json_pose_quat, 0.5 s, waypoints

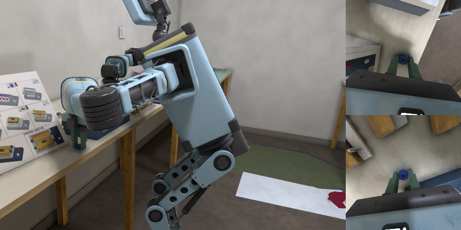R 394 -162 816, -1 0 -100, -89 46 1, 26. L 383 291 816, 1 0 -100, -97 25 -1, 25. Base. Camera 0 1232 1250, 4 -95 -29, -100 -6 6
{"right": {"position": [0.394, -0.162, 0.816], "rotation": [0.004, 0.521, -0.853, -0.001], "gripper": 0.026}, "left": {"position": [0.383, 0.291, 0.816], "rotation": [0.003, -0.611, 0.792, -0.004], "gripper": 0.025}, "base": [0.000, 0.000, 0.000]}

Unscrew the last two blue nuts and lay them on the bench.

{"right": {"position": [0.394, -0.162, 0.819], "gripper": 0.038}, "left": {"position": [0.383, 0.291, 0.818], "rotation": [0.003, -0.611, 0.791, -0.003], "gripper": 0.039}}
